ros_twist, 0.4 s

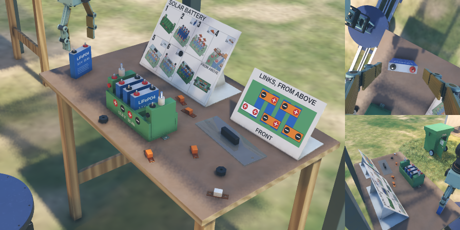R 509 -94 950, 0 0 -100, 95 32 0, 126. Base. Camera -320 -1713 1787, 53 65 -55, 79 -61 3

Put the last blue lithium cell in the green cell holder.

twist: {linear: {x: 0.000, y: 0.002, z: -0.091}, angular: {x: -0.01, y: 0.00, z: 0.01}}
gripper: {position: 0.126}
cmd_vel: {linear: {x: 0.000, y: 0.000}, angular: {z: 0.000}}
